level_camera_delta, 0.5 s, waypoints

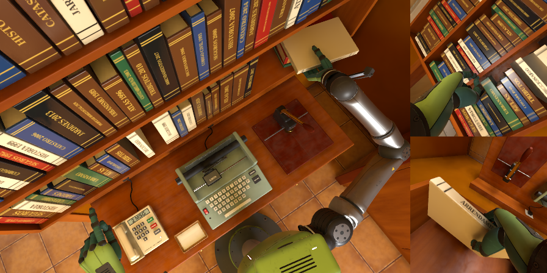R 345 877 596, -32 -3 95, 11 99 7, 28, tips 15 26 124, 21 70 125, 4 69 125, -13 68 122, -28 69 110. L -304 723 -7, -43 59 69, 31 81 -49, 0, tips 33 -78 95, 28 -109 121, 5 -40 64, -10 -38 59, -22 -37 55. Camera 2252, -5 95 31, 100 6 0

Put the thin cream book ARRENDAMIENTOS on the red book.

R506503482500500500507t500497500i500504500m500502501r500503500l500505500 L500500500t500500500i500500500m500500501r500500500l501500500
